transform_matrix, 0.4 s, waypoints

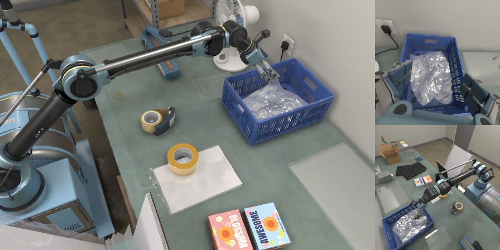R 329 1093 297, 16 67 -73, 97 -24 -1, 119. Camera 1052 406 1071, -58 26 -77, 41 91 0
matrix: 0.180 0.970 0.162 0.329 0.704 -0.242 0.667 1.093 0.687 -0.006 -0.727 0.297; gripper: 0.119

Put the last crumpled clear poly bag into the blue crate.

matrix: 0.176 0.970 0.167 0.316 0.704 -0.243 0.667 1.040 0.688 0.000 -0.726 0.333
